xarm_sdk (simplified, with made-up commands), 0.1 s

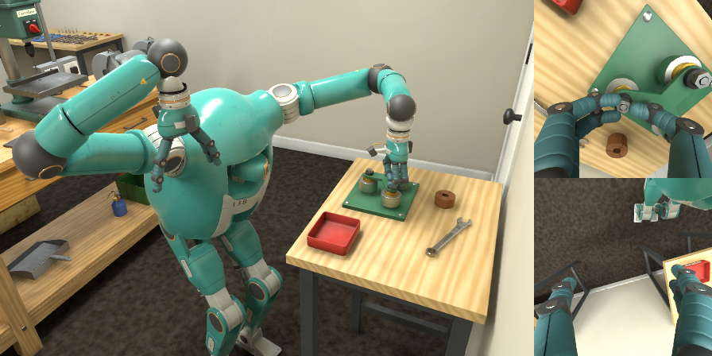R 281 -299 1161, 0 0 -100, 0 100 0, 126, tips 0 -75 146, 12 74 147, -12 74 147. L 471 257 934, -1 1 -100, -76 65 1, 9, tips 0 16 129, 12 -10 131, -12 -10 131. Base. Camera 957 -749 1591, -61 62 -50, 73 68 -5
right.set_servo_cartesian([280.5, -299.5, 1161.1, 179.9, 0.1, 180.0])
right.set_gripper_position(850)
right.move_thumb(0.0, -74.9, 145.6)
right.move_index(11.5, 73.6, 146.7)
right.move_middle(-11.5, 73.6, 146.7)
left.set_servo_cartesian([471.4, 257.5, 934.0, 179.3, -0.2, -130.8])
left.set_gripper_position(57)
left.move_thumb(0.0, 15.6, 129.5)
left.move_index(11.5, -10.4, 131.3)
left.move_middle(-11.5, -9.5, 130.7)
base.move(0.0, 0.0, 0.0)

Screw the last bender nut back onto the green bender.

right.set_servo_cartesian([280.4, -299.5, 1161.0, 179.9, 0.1, 180.0])
left.set_servo_cartesian([471.5, 257.5, 932.8, 179.3, -0.2, -117.3])
left.set_gripper_position(78)
left.move_thumb(0.0, 17.6, 129.5)
left.move_index(11.5, -12.4, 131.3)
left.move_middle(-11.5, -11.5, 130.7)
